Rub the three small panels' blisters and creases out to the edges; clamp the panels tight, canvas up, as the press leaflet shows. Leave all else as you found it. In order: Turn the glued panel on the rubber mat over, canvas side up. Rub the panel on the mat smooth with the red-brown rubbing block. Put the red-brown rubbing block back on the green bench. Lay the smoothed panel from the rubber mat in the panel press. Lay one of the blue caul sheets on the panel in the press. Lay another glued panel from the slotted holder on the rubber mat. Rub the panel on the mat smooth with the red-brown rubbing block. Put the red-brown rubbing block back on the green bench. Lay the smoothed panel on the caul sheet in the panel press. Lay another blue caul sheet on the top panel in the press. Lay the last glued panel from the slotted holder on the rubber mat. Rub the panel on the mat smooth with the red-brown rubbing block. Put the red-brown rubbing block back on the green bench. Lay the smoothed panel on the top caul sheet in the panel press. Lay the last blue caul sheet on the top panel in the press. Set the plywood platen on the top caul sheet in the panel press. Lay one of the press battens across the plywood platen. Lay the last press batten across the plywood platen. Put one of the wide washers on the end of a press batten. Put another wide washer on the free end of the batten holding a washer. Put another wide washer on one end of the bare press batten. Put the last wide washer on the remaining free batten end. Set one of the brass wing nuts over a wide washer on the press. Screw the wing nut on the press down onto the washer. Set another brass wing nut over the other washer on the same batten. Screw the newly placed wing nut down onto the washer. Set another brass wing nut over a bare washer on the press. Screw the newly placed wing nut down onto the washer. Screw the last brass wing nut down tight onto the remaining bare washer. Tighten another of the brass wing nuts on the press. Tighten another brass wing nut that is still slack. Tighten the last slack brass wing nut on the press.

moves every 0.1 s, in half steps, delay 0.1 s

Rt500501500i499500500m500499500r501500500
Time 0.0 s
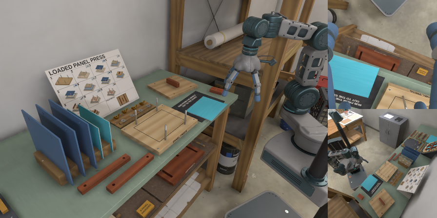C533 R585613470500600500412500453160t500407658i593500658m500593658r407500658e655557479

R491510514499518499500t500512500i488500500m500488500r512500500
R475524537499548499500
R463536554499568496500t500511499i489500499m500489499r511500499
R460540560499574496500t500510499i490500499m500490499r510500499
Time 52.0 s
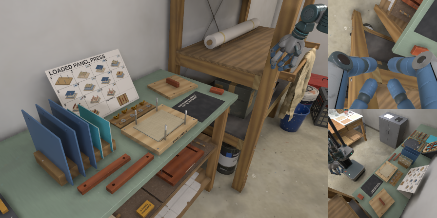C533 R636599507484594530449466579030t500476657i524500657m500525658r476500658e679558426

B500500502
B500500509
B500500520
R497500500 B500500532
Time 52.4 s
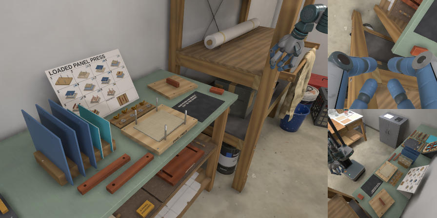C533 R634599506484594530448466578030t500476657i524500657m500525658r476500658e677558425

B500500542
R499500499 B500500550
B500500557
R499500499 B500500563
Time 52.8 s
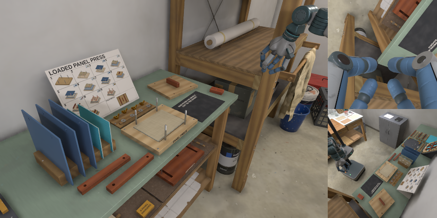C533 R616599493480594527438466571030t500476657i524500657m500525658r476500658e669558418

B500500569
B500500574
B500500577
B500500578
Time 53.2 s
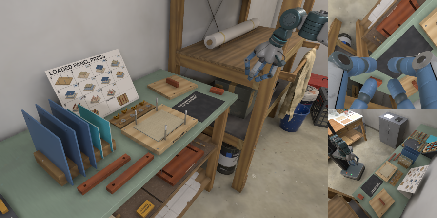C533 R591599468475594523424466556030t500476657i524500657m500525658r476500658e658558406

B500500579
B500500578
B500500576
B500500571
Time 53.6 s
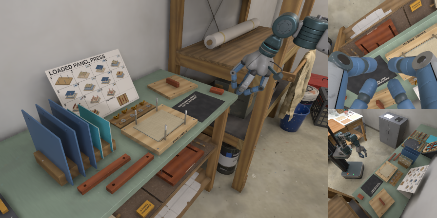C533 R573599439470594517414466538030t500476657i524500657m500525658r476500658e652558395

B500500566
B500500559
B500500551
B500500543
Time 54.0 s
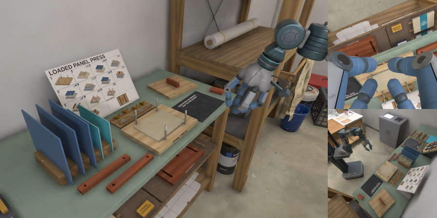C533 R561599408468594510408466520030t500476657i524500657m500525658r476500658e648558381

R501500501 B500500534
B500500524
R500500503 B500500513
R500500503 B501500503
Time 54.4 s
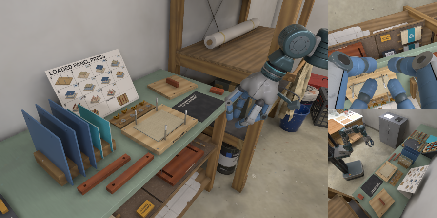C533 R557599390467594507406466509030t500476657i524500657m500525658r476500658e647558373

R500500503 B505500498
B512500496
B519500495
B525500494
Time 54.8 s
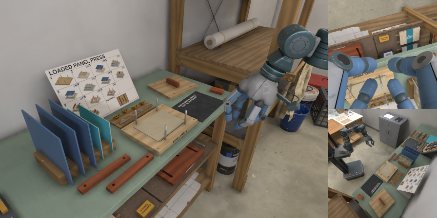C533 R555599390466594507407466510030t500476657i524500657m500525658r476500658e645558372

B531500493
B538500492
B544499490
B549499489
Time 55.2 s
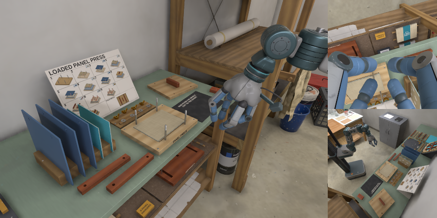C533 R543599389467594507407466512030t500476657i524500657m500525658r476500658e632558370

B553499489
B558499489
B562499488
B565499487
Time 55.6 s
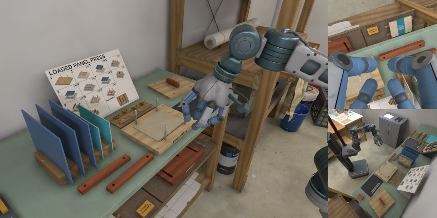C533 R518599388467594509407466516030t500476657i524500657m500525658r476500658e603558365

B567499486
B569499485
B571499486
B572499485
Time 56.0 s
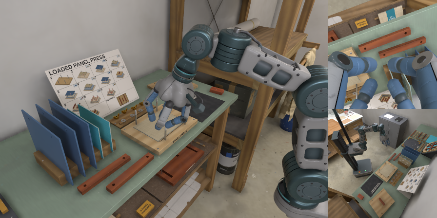C533 R491599388467594510408466520030t500476657i524500657m500525658r476500658e574558361

B571499485
B570499485
B569499486
B567499486
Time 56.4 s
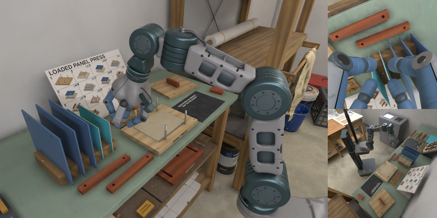C533 R462599389468594512409466524030t500476657i524500657m500525658r476500658e544558358

B565499486
B561499487
B557499488
B553499490
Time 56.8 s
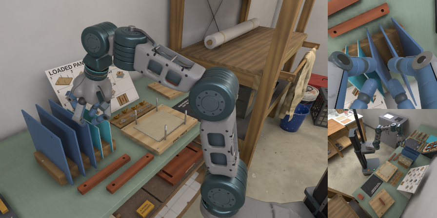C533 R436599392469594513410466528030t500476657i524500657m500525658r476500658e518558357

B548500491
B543500492
B537500491
B531500492
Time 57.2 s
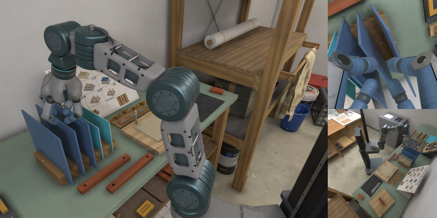C533 R419599393469594514411466530030t500476657i524500657m500525658r476500658e503558356

B524500494
B517500496
B511500497
hold
